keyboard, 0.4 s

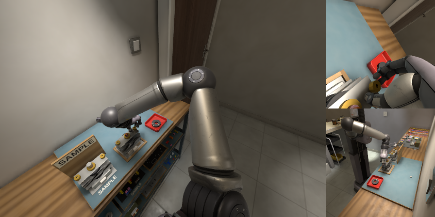R -143 464 368, 0 100 0, 42 0 91, 25, tips 13 20 105, 20 58 105, 5 59 105, -8 34 55. Base. Camera 585, 0 67 74, 100 0 0

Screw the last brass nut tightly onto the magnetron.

> d1 s1 q46 x5 thumb 0 5 0 index 0 -5 0 middle 0 -5 0
